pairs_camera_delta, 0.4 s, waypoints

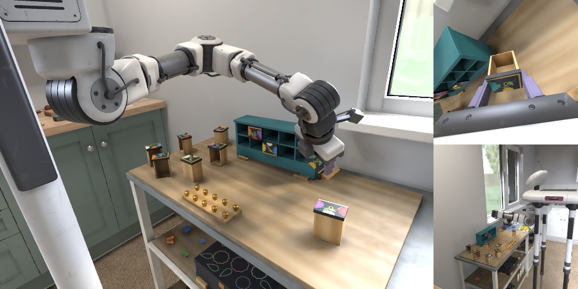R 268 44 636, 34 56 75, 42 63 -66, 59. Base. Camera 427, -8 -93 -36

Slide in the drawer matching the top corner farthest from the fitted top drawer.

position x=-39 y=-11 z=+41 rotation rx=+5.9 ry=+3.8 rz=-32.5 grip=-15 | base forward=+0 left=+0 turn_left=+0.0
